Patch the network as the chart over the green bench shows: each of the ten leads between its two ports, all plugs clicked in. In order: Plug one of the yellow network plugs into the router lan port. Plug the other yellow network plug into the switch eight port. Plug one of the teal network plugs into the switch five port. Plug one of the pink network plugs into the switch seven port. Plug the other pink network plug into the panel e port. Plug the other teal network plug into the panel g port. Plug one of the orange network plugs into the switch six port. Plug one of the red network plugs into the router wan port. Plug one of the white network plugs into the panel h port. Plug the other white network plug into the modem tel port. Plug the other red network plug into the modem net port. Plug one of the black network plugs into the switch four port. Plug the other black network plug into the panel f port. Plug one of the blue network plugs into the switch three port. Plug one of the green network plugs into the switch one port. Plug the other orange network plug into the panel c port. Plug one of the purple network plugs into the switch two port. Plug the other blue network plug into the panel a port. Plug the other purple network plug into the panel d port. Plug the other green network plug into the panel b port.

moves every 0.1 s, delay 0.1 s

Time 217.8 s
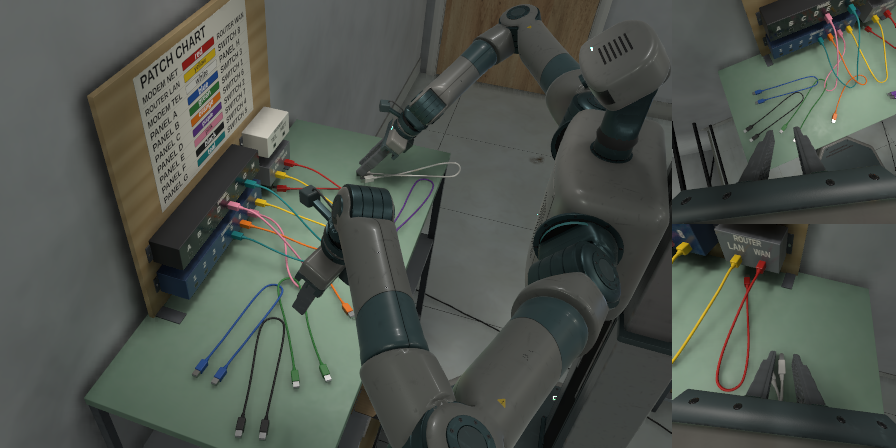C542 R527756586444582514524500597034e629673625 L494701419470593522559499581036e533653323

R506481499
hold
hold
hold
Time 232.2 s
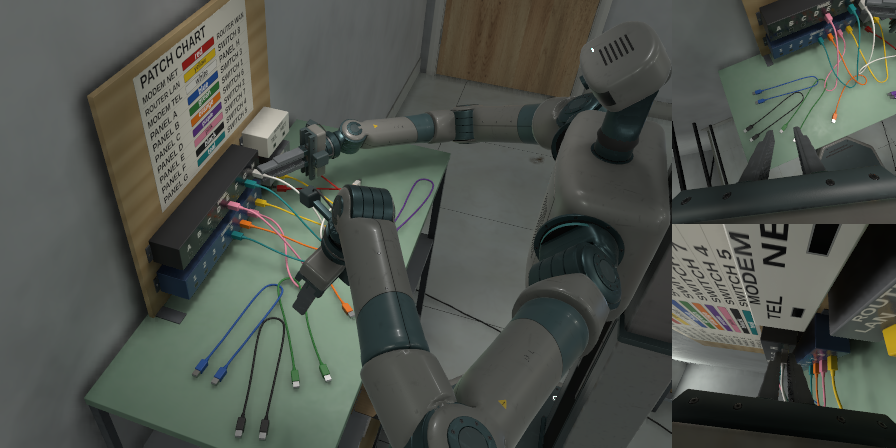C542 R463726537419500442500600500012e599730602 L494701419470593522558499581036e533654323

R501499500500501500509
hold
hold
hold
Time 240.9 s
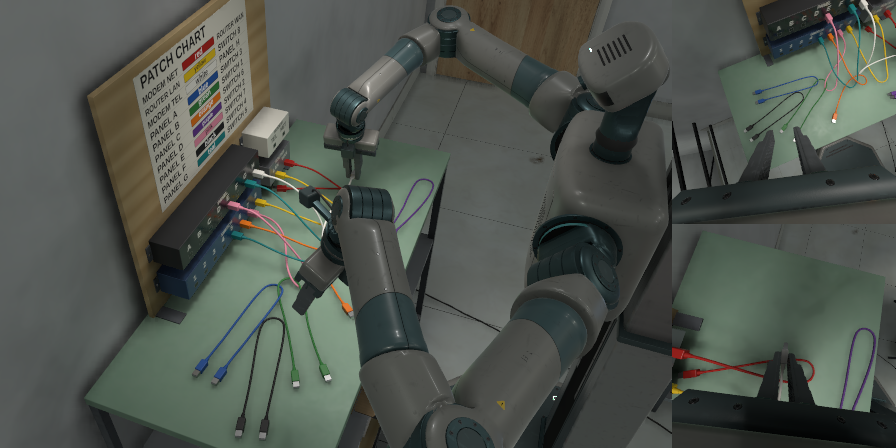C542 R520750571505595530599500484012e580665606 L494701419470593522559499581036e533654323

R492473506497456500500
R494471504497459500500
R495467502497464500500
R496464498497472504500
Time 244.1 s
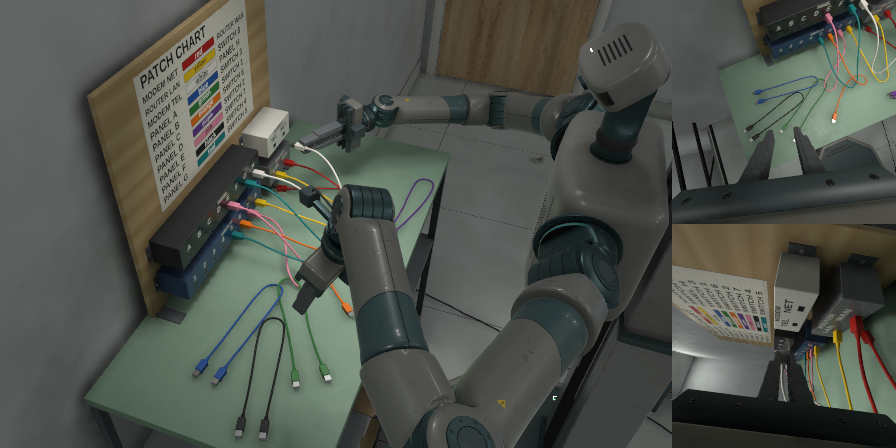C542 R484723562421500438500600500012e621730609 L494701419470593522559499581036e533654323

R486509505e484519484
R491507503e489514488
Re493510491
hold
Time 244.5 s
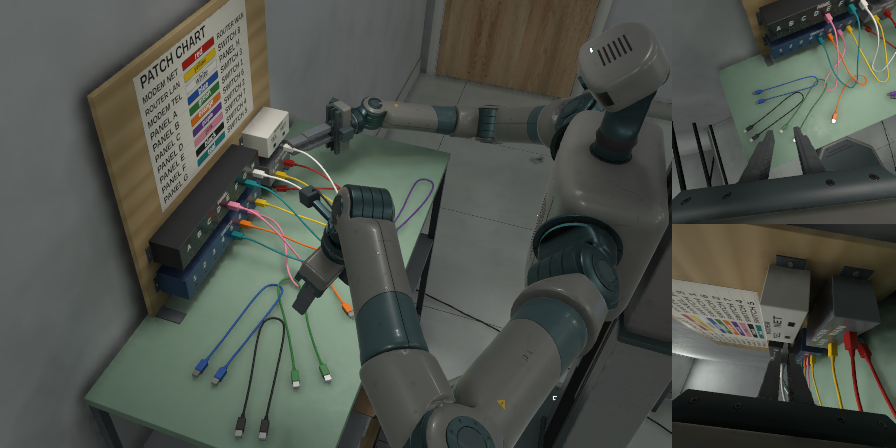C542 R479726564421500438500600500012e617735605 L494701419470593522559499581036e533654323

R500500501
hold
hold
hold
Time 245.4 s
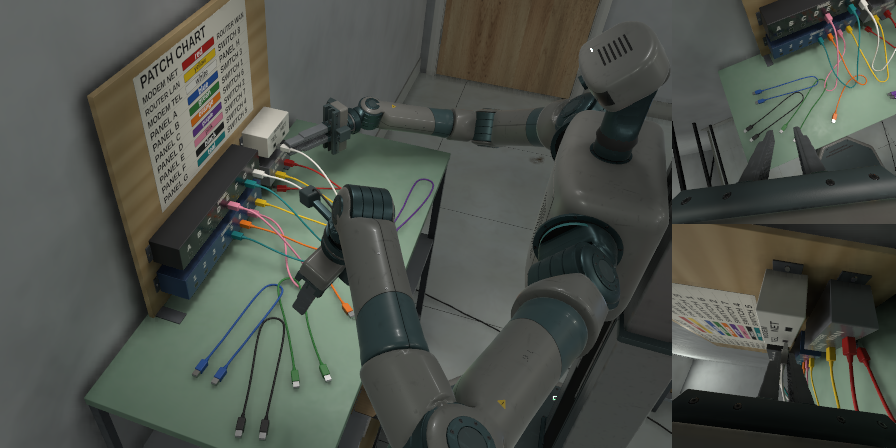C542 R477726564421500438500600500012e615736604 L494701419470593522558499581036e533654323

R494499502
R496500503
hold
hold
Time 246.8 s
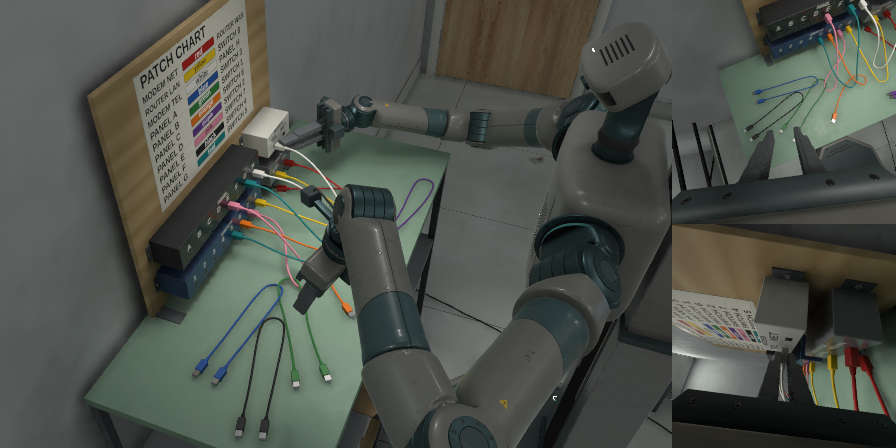C542 R474726565422500437500600500012e610735603 L494701419470593522559499581036e533654323

R492499504500503500500
hold
L500500500
hold
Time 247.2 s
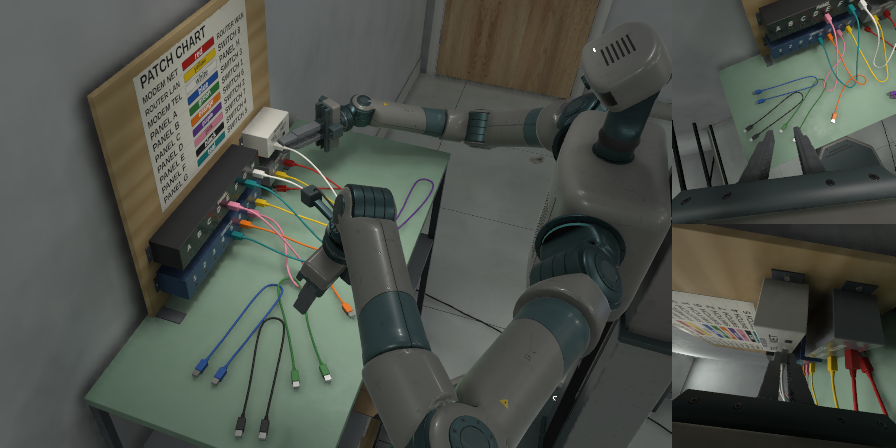C542 R474726565423500436500600500012e610735602 L494701419470593522559500581036e533654323

hold
R496499502
R499499501
R501499500
R501499500500503500510
R501499500500502500509
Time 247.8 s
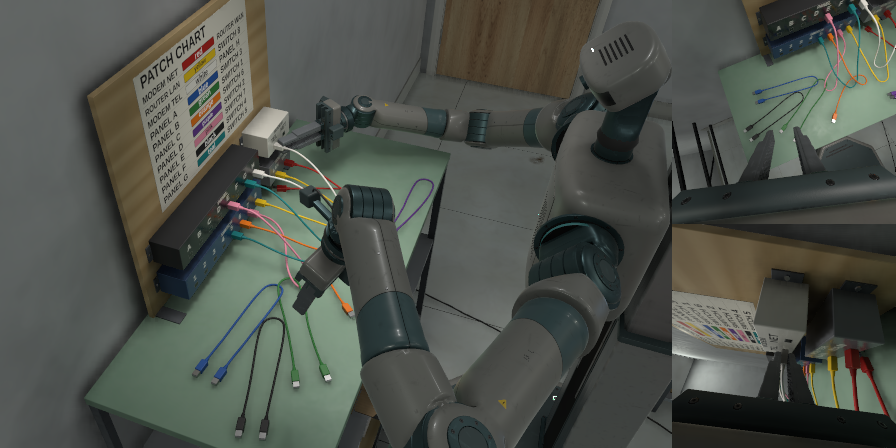C542 R473726566421500438500600500022e611736603 L494701419470593522558499581036e533654323

hold
R505498501
R507499504
R511499509
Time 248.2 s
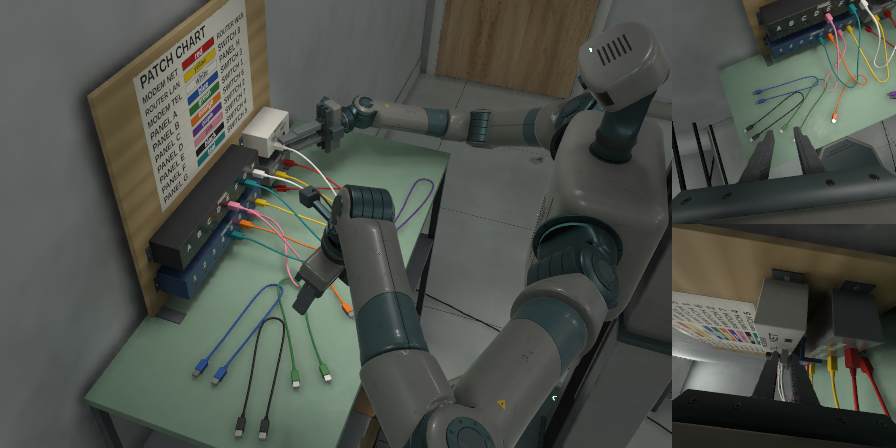C542 R474725566421500439500600500021e612736603 L494701419470593522558499581036e533654323

R516499513
R522499517501500500500
R525498519503499499500e520496508
R524495517509499497500e518483516
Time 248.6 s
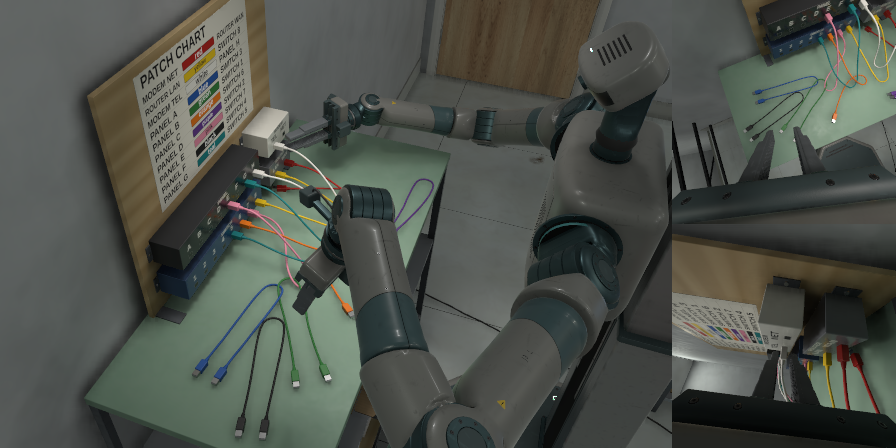C542 R480726571421501439501600501021e618735605 L494701419470593522559499581036e533654323

R521491514516498494500e514466524
R516487508526497490500
R512484504534497487500
R509482502539497485500
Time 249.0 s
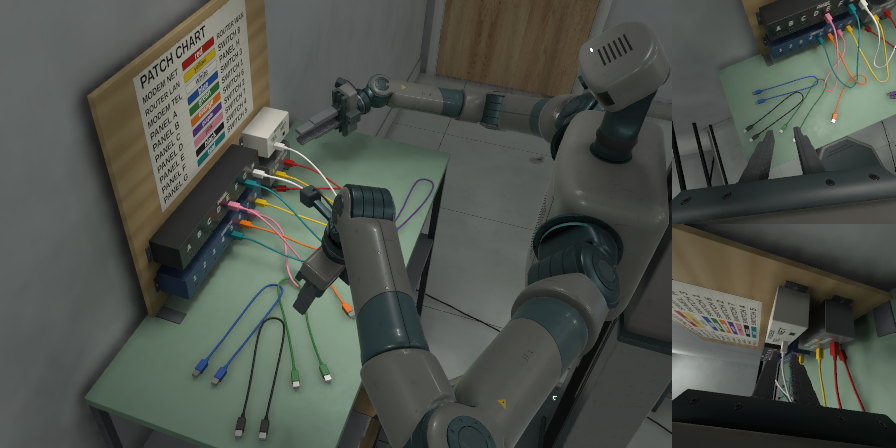C542 R485722573424523440509596525021e621720614 L494701419470593522558500581036e533654323

R507482502542497484500
R506481502544498483500
R505479502546498481500
R505478502547499480500
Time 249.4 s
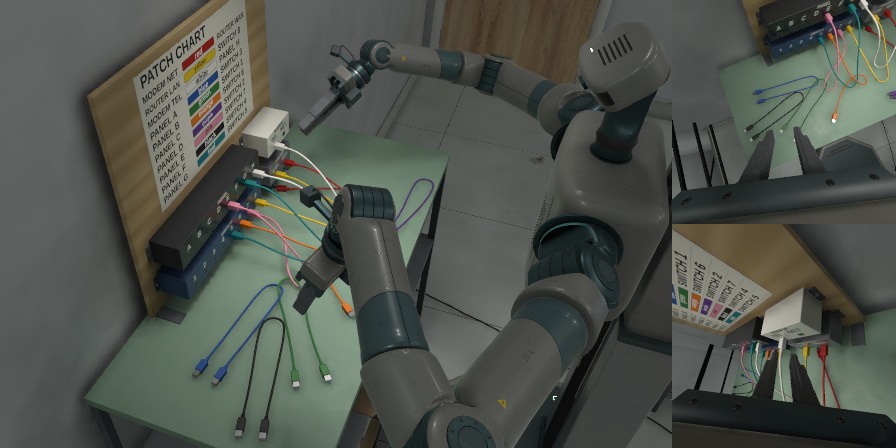C542 R487717573434562457524571566021e612699619 L494701419470593522558500581036e533654323

R504476502548499480500
R505477502546500481500
R505478501542500482500
R504482500534500486500
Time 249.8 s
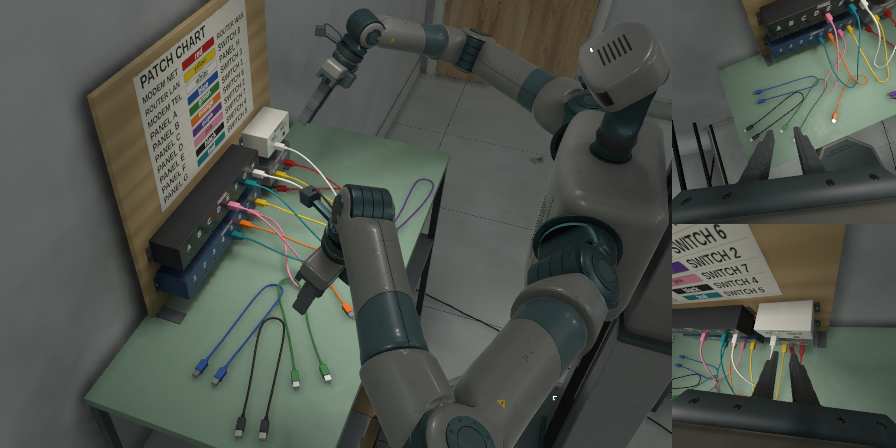C542 R488710574451587495535525591021e592681614 L494701419470593522558500581036e533654323

R504487500524500489500
R503492500515500493500
hold
hold
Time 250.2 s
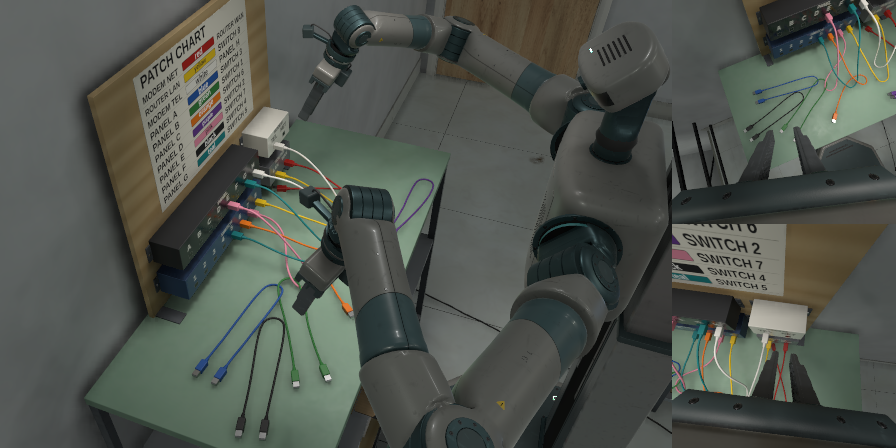C542 R489707574460590514536501593021e583673609 L494701419470593522559499581036e533654323

hold
hold
R507503499499498498503
R516507498499495496507
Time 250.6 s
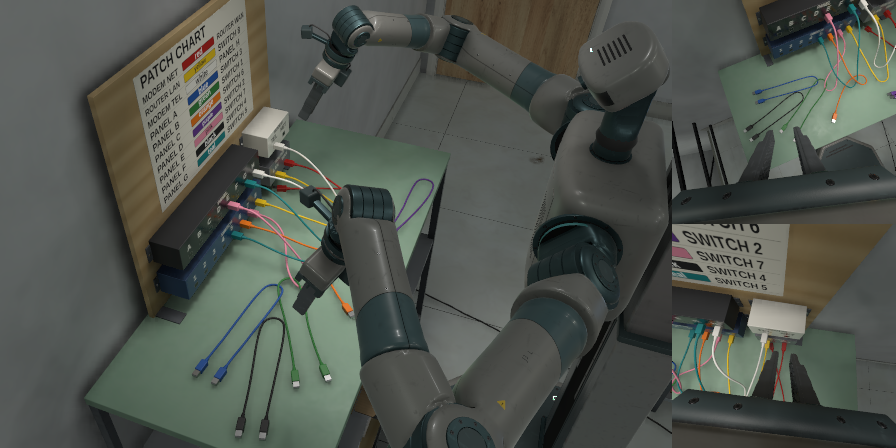C542 R489707574461591515535500594024e582673609 L494701419470593522559499581036e533654323

R532515497498490491500
R547522496497485487506
R559529495496481484500
R564533495496480482500
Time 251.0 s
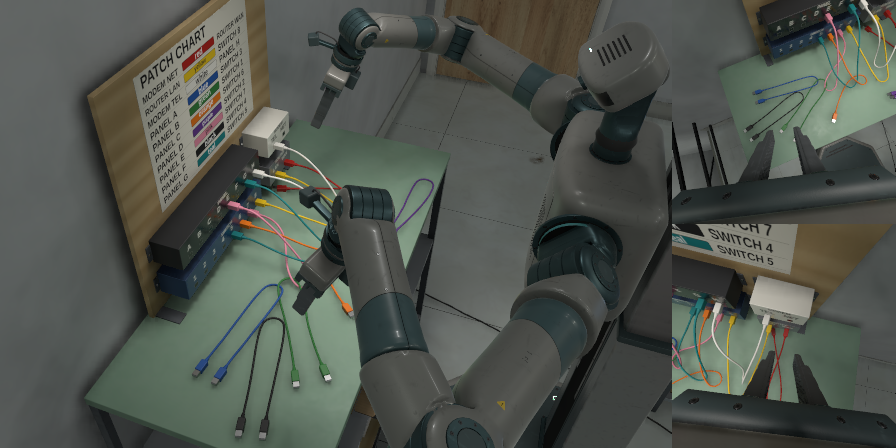C542 R502714572470595508522499598034e589676612 L494701419470593522559499581036e533654323

R557537495497482484500
R545539496498486487500
R527542497499491492500
R513544499500495495503
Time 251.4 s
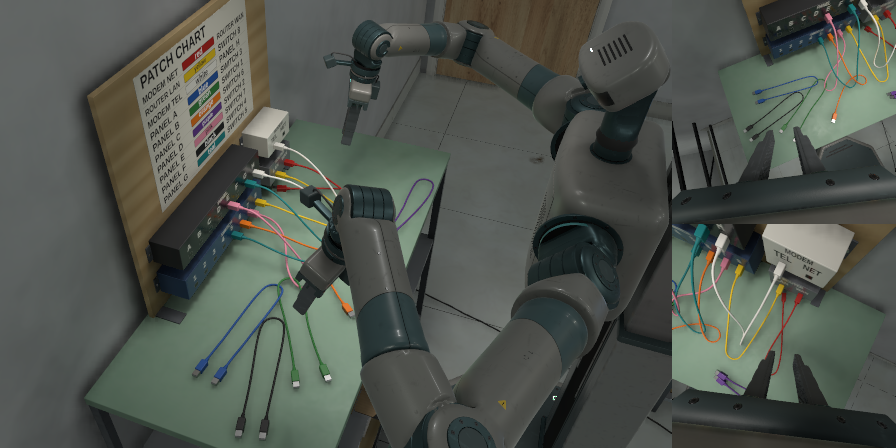C542 R517726570484599501505500600034e596681616 L494701419470593522559499581036e533654323

R503545500
R498545500
R496543500
R495540500
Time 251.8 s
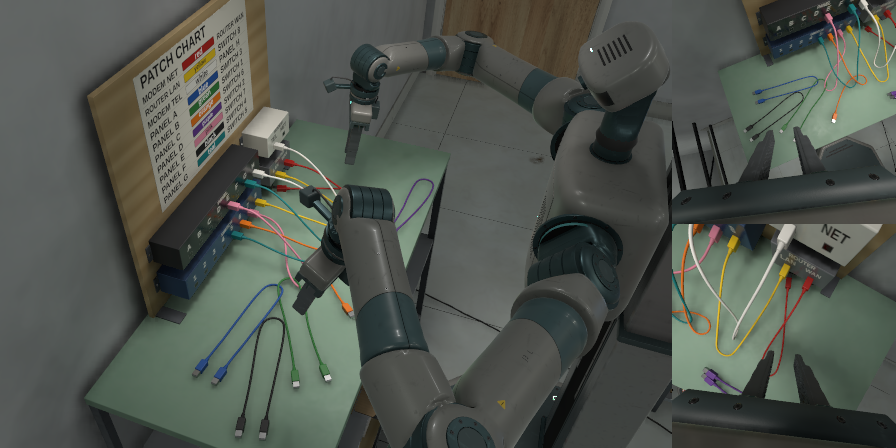C542 R517741570486599501503499600037e596688616 L494701419470593522559499581036e533654323

R496531500
R498521500
R499512500
R500505500
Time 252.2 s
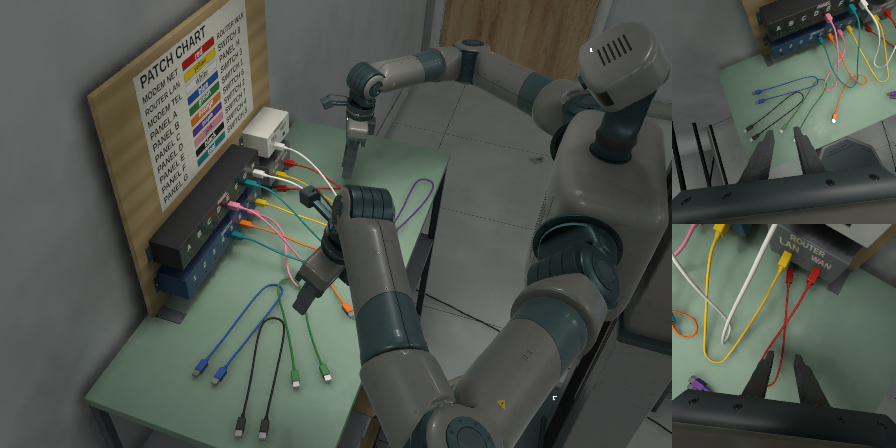C542 R516749570486599501503500600037e596692615 L494701419470593522559499581036e533654323

hold
hold
hold
R503504499499500500494
R506510499499500500484
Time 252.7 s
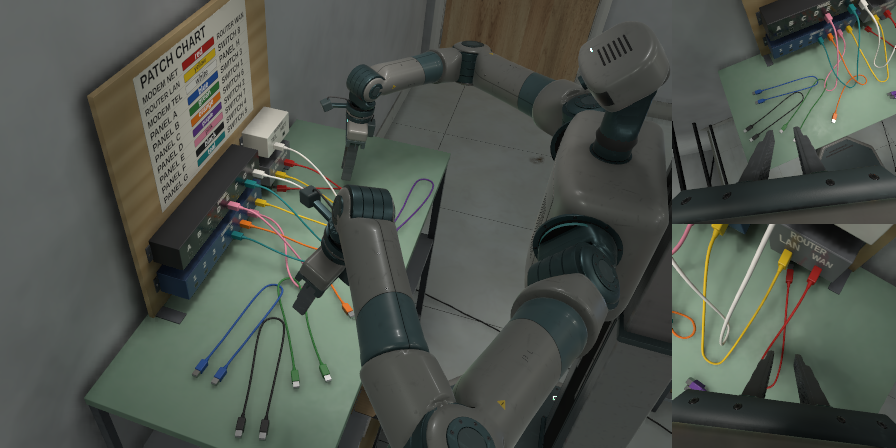C542 R515750570486599501503499600037e597693615 L494701419470593522559499581036e533654323

R508518498
R510524498
R507526499
R504526500
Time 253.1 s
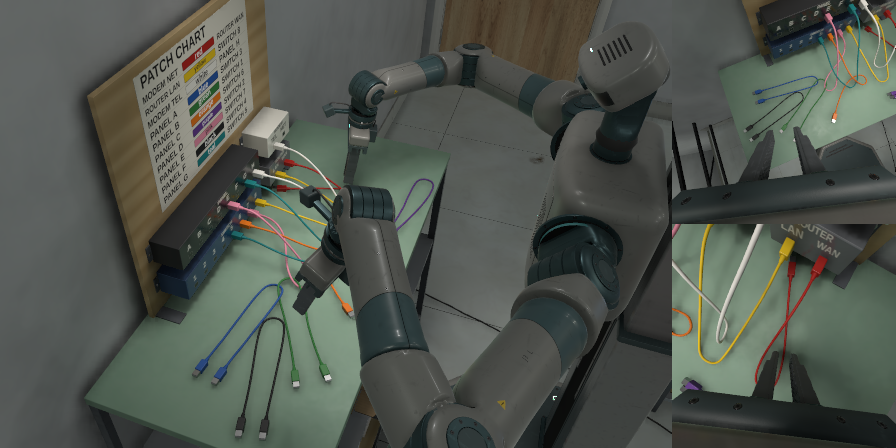C542 R518756570486599500503500600021e599696615 L494701419470593522559499581036e533654323

R501520500
R500514500
hold
hold
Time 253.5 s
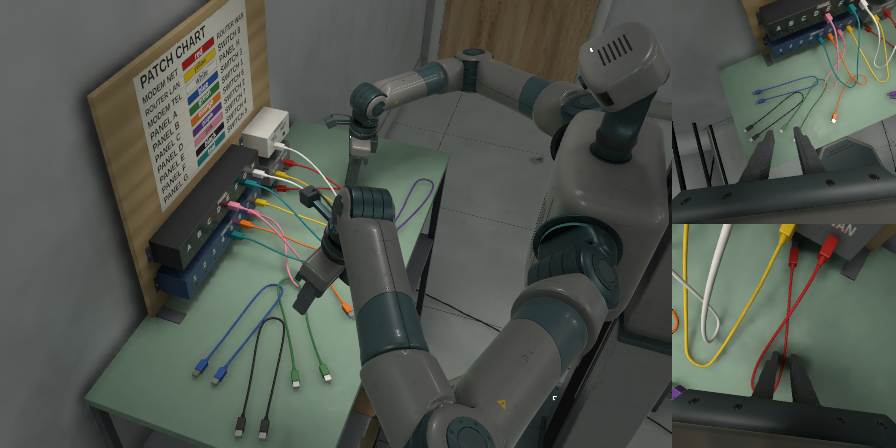C542 R518763570486599500503500600021e599699615 L494701419470593522559499581036e533654323

hold
R501500500500500500479
hold
hold
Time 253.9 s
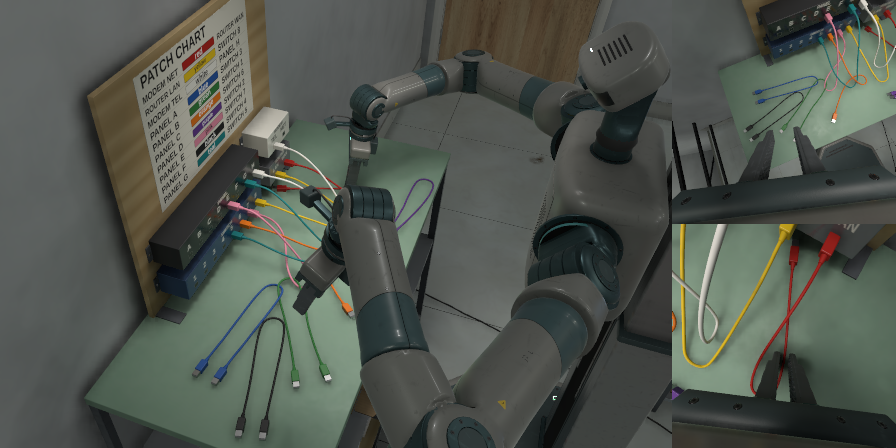C542 R518763570486599500503500600004e599699615 L494701419470593522559499581036e533654323

hold
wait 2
R503498500500501501500
R506496500500503501500
R512491502500507500500
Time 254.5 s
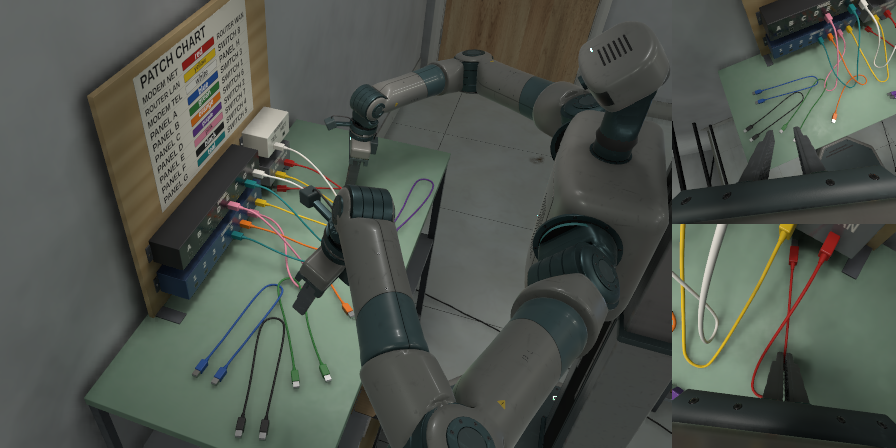C542 R518763570486599500504500600004e600699615 L494701419470593522559499581036e533654323

R518486504500513500500
R524481505500521500500
R528478507500530500500e514487508
R528473509499536499500e512486507
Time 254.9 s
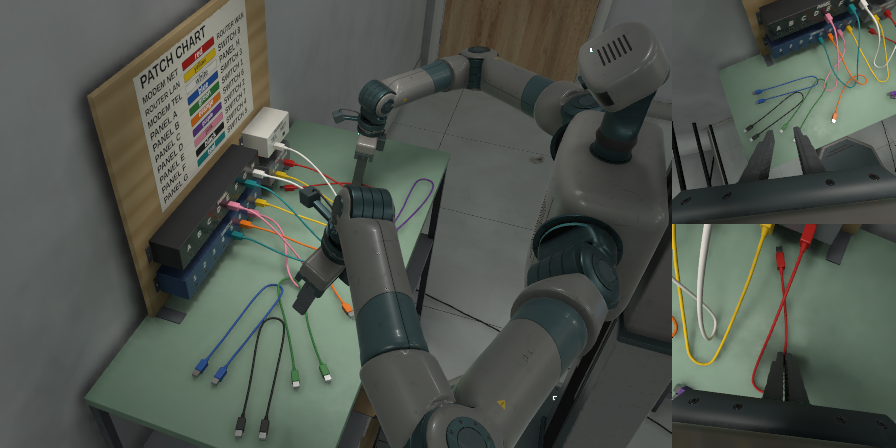C542 R525758571486599503524500597004e604696617 L494701419470593522559499581036e533654323

R526469511499539499500
R520464513499539498500
R514460516499539498500
R508458519498536498500
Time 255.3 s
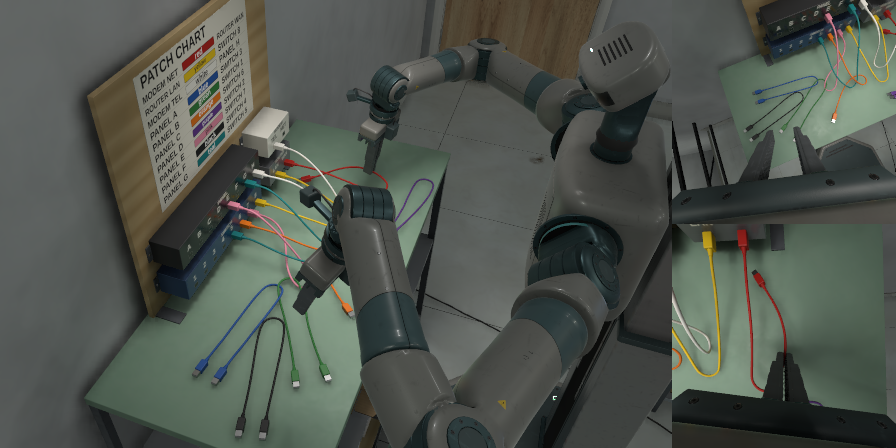C542 R532747575490599508563501578004e607691619 L494701419470593522559499581036e533654323

R503457521498532498500
R497460524499525498500
R491462527499518499500
R486464529499513499500e494474500
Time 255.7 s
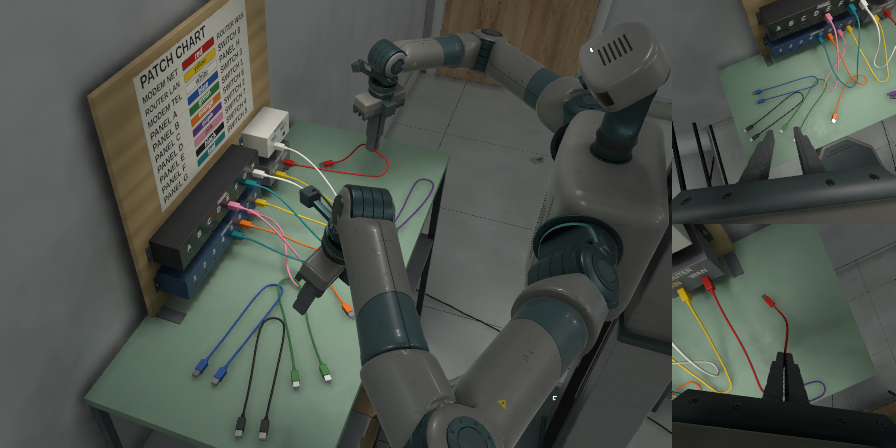C542 R531734583494599508584500555004e606686620 L494701419470593522559499581036e533654323

R484464530499510500500e494472500 Le500498500
R484465530500509500500e493471499
R485467528500508500500e493470497
R488474523500507500500e495476498
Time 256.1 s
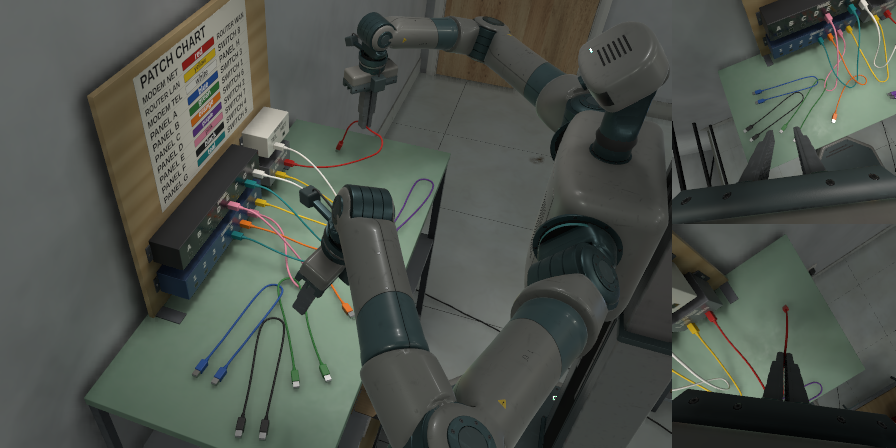C542 R526723592496600507589500545004e605676620 L494701419470593522559499581036e533653323

R491481517500505500500
R495488509
hold
hold
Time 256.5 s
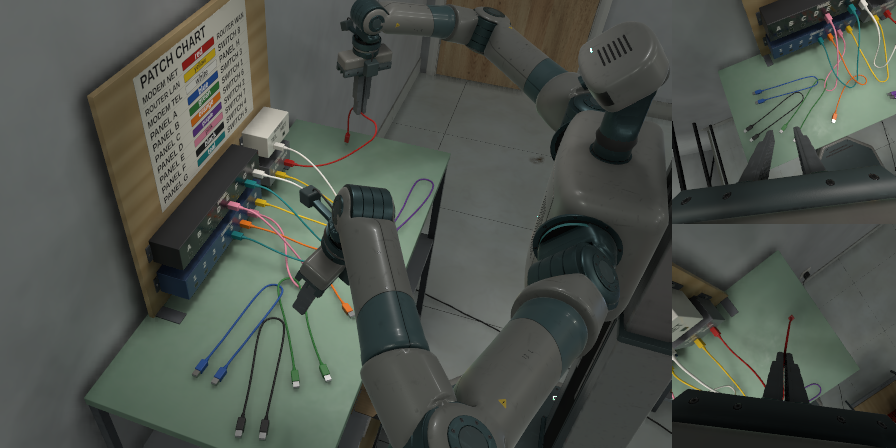C542 R524718596496600507591500541004e604672619 L494701419470593522559499581036e533653323

hold
R501499500
hold
hold
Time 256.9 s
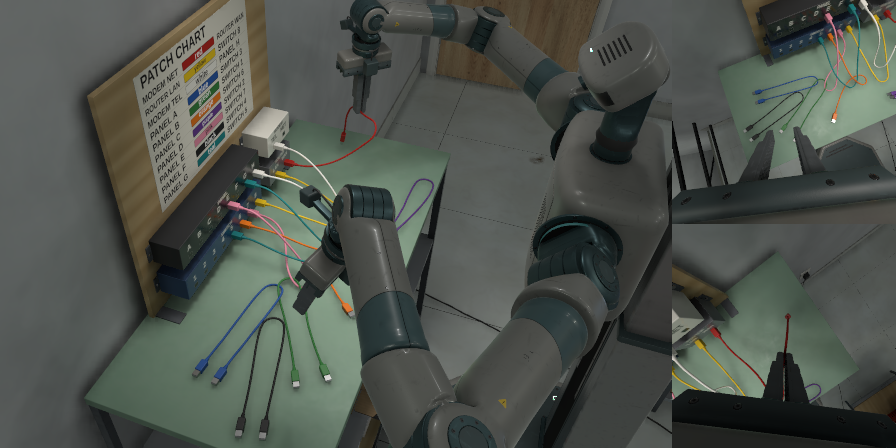C542 R524718597496600508591500541004e604672619 L494701419470593522559499581036e533653323

hold
hold
hold
hold
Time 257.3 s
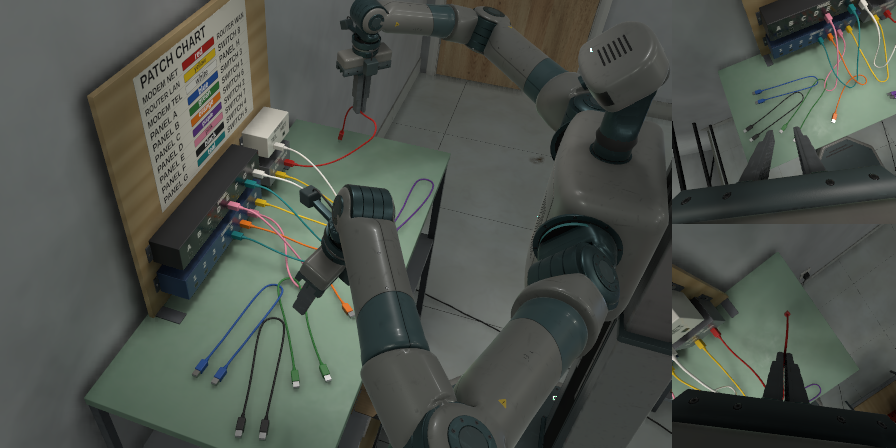C542 R524718597496600508591500541004e604672619 L494701419470593522559499581036e533653323

hold
hold
hold
hold
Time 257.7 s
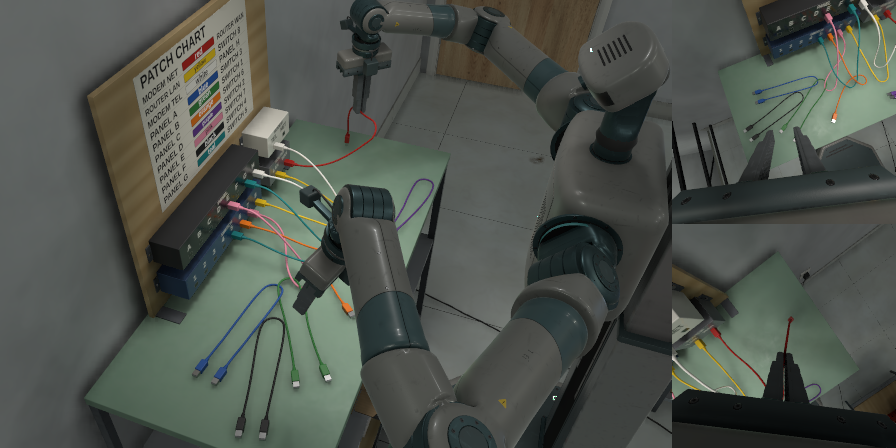C542 R524718597496600508591500541004e604672619 L494701419470593522559499581036e533653323

hold
hold
hold
hold
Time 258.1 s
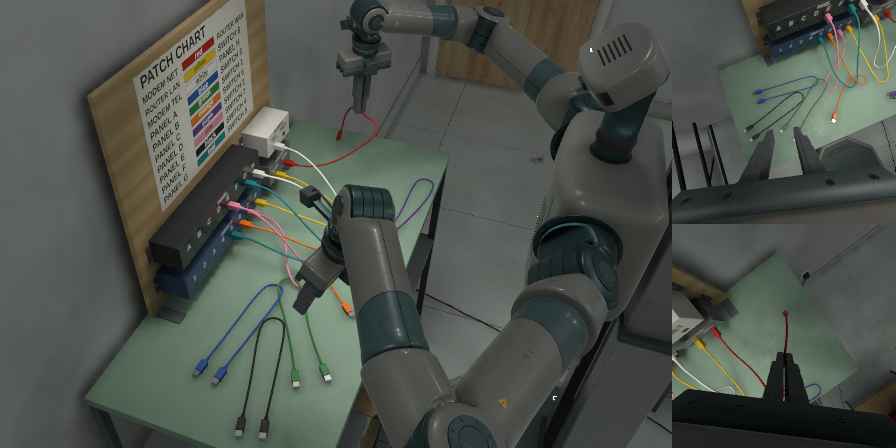C542 R524718597496600508591500541004e604672619 L494701419470593522559499581036e533653323

hold
hold
hold
hold
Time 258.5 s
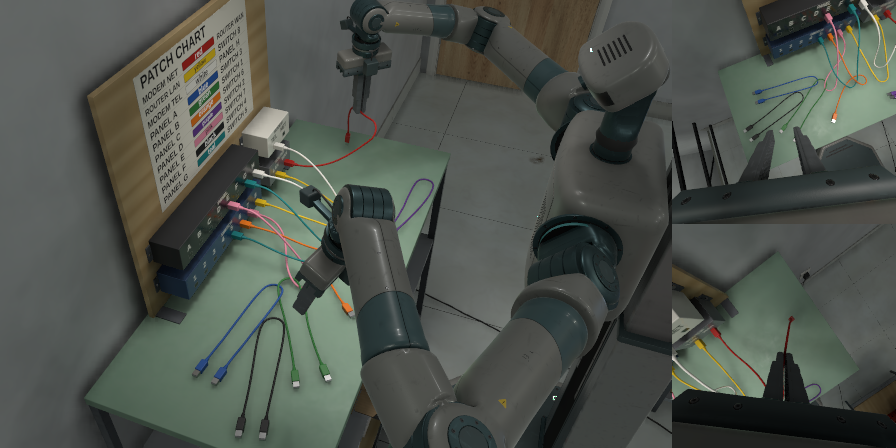C542 R524718597496600508591500541004e604672619 L494701419470593522559499581036e533653323

hold
hold
hold
hold
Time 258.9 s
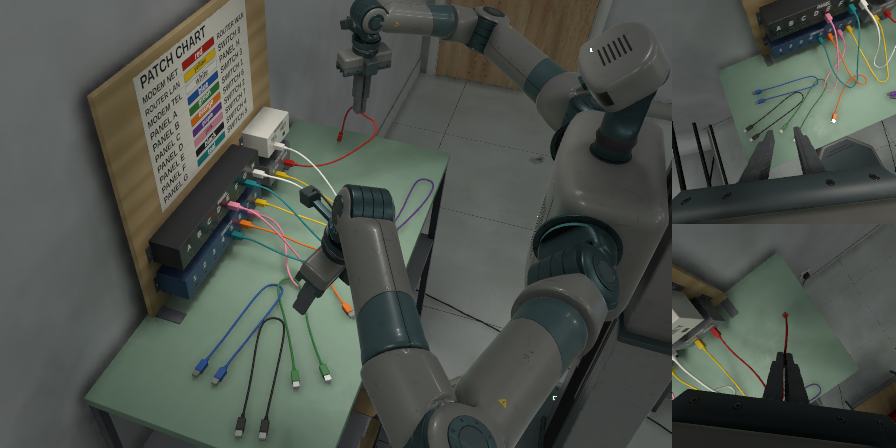C542 R524718597496600508591500541004e604672619 L494701419470593522559499581036e533653323

hold
hold
hold
hold
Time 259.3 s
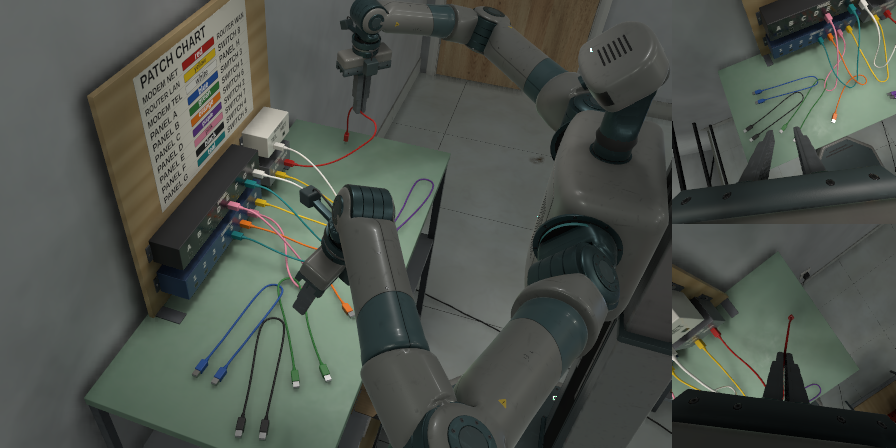C542 R524718597496600508591500541004e604672619 L494701419470593522559499581036e533653323

hold
hold
hold
hold
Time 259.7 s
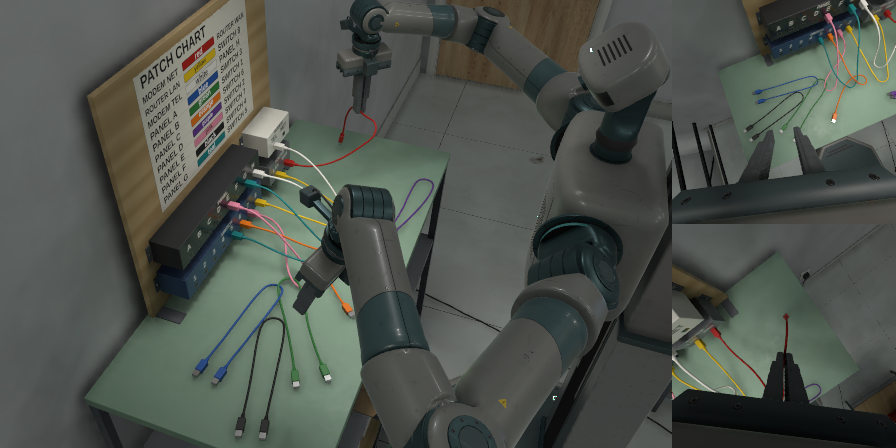C542 R524718597496600508591500541004e604672619 L494701419470593522559499581036e533653323

hold
hold
hold
hold
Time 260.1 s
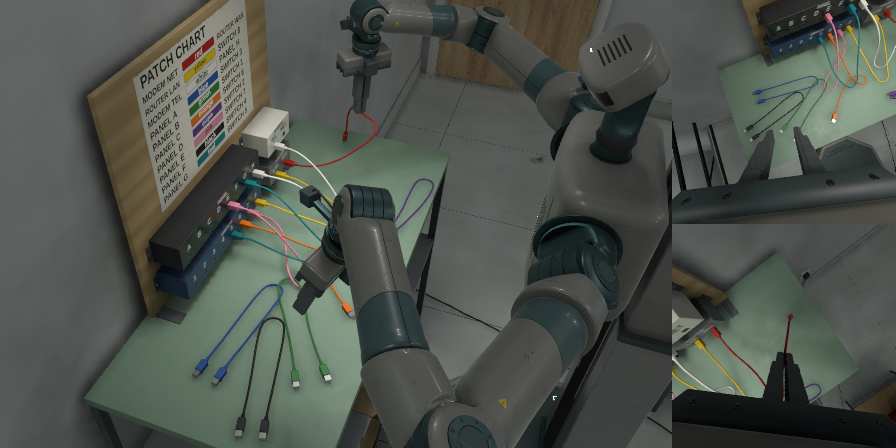C542 R524718597496600508591500541004e604672619 L494701419470593522559499581036e533653323

hold
hold
hold
hold
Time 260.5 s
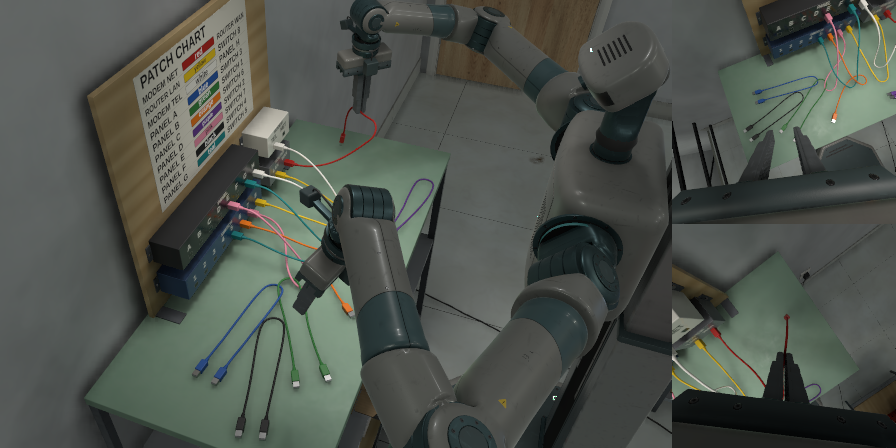C542 R524718597496600508591500541004e604672619 L494701419470593522559499581036e533653323

hold
hold
hold
hold
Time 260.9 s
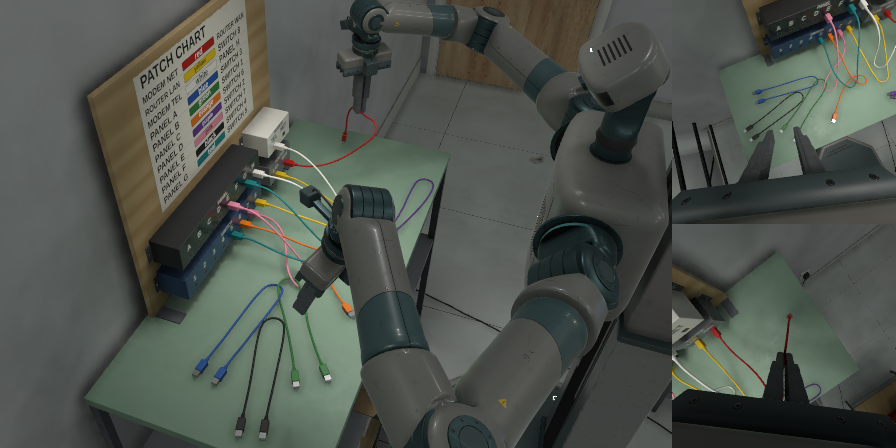C542 R524718597496600508591500541004e604672619 L494701419470593522559499581036e533653323

hold
hold
hold
hold
